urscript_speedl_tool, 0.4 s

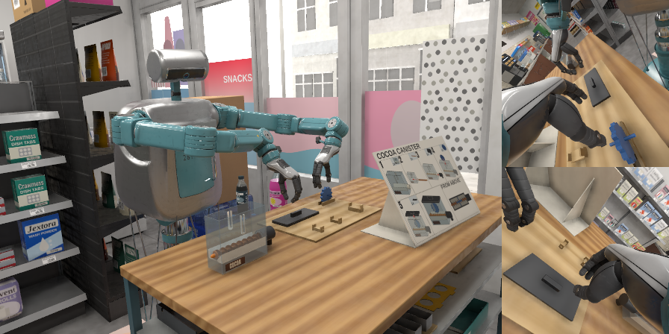R 115 396 1330, 4 100 4, 69 0 -72, 22, tips 15 29 123, 21 65 125, 4 68 125. L 254 384 1474, 1 100 -3, 59 2 81, 81, tips 15 2 125, 21 -95 126, 4 -95 126. Base. Camera 493, -1 21 98, 100 5 0

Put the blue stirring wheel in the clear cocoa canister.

speedl(in_tool([0.078, -0.021, 0.058, 0.00, -0.12, 0.00]), a=5) # right
rq_move(183) # right
set_thumb([0.000, 0.000, 0.000]) # right
set_index([0.000, 0.000, 0.000]) # right
set_middle([0.000, 0.000, 0.000]) # right
speedl(in_tool([0.034, 0.104, -0.008, -0.01, 0.04, 0.37]), a=5) # left
rq_move(39) # left
set_thumb([0.000, 0.000, 0.000]) # left
set_index([0.000, 0.000, 0.000]) # left
set_middle([0.000, 0.000, 0.000]) # left
set_base([0.000, 0.000, 0.000])
